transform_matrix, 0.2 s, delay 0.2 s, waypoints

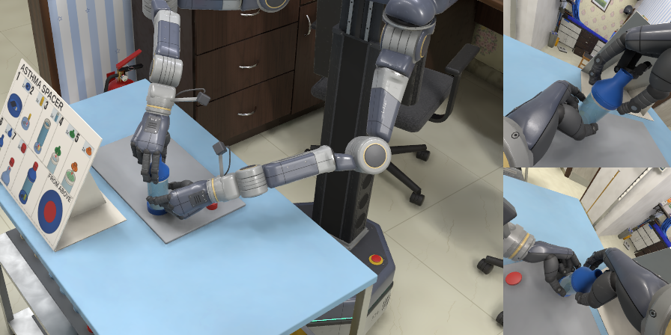R 641 -111 128, 1 -2 -100, 92 40 0, 52, tips 15 13 124, 24 80 125, 6 79 125, -9 40 60, -21 39 54. L 641 -108 59, 0 -92 -40, -100 0 0, 28, tips 14 -17 124, 14 -76 125, 6 -45 62, -10 -43 56, -22 -42 51. Base. Camera 1625 888 1251, -63 -46 -62, -61 79 4
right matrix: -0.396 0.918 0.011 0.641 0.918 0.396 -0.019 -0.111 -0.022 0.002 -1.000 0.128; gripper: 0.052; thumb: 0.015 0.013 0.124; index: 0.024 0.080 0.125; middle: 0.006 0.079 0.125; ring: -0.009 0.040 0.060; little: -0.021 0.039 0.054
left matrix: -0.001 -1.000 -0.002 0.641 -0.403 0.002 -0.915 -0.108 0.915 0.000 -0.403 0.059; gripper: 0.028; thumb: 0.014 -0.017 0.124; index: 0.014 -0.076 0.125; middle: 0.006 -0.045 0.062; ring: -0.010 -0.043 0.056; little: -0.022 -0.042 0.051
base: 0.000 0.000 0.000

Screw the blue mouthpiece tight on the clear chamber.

right matrix: -0.049 0.999 0.009 0.641 0.999 0.049 -0.016 -0.110 -0.017 0.009 -1.000 0.128; gripper: 0.037; thumb: 0.016 0.024 0.123; index: 0.023 0.073 0.124; middle: 0.006 0.073 0.124; ring: -0.010 0.041 0.057; little: -0.021 0.040 0.052
left matrix: -0.004 -1.000 -0.003 0.642 -0.418 0.005 -0.908 -0.107 0.908 -0.003 -0.418 0.057; gripper: 0.014; thumb: 0.015 -0.046 0.117; index: 0.018 -0.047 0.117; little: -0.021 -0.041 0.051
